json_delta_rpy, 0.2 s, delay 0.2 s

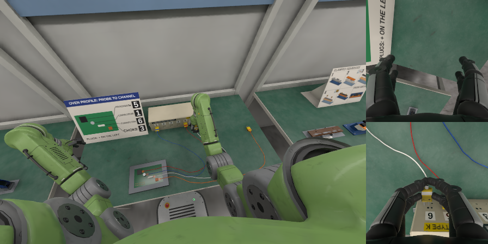R 505 -178 80, -2 -1 -100, -3 100 -1, 0, tips 19 -2 147, 18 7 147, -18 16 146, -18 -18 146. L 419 477 136, 5 -3 -100, -96 -27 -4, 126, tips 18 74 147, 18 -74 147, -18 -74 147, -18 74 147. Base. Head -11 55. Camera 105 -11 767, 56 -11 -82, -18 -98 0

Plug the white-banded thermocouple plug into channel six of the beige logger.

{"right": {"position": {"x": 5.3, "y": 0.2, "z": -2.9}}}
